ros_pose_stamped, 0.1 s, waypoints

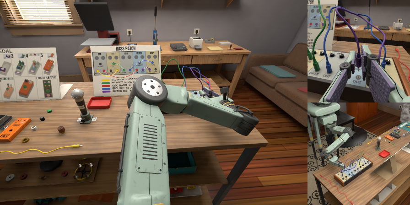R 819 -295 966, 97 21 -9, 21 -98 1, 10. Base. Head -4 36. Camera 244 -6 1336, 81 -6 -59, -7 -100 0
pose: {position: {x: 0.8190, y: -0.2952, z: 0.9659}, orientation: {x: -0.732, y: -0.082, z: -0.673, w: 0.070}}
gripper: {position: 0.0100}
base: {forward: 0.0000, left: 0.0000, turn_left: 0.000}
head: {pan: -0.070, tilt: 0.628}

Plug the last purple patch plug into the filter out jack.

pose: {position: {x: 0.8190, y: -0.2952, z: 0.9579}, orientation: {x: -0.732, y: -0.079, z: -0.673, w: 0.074}}
gripper: {position: 0.0000}
base: {forward: -0.0002, left: 0.0001, turn_left: -0.001}
head: {pan: -0.079, tilt: 0.630}
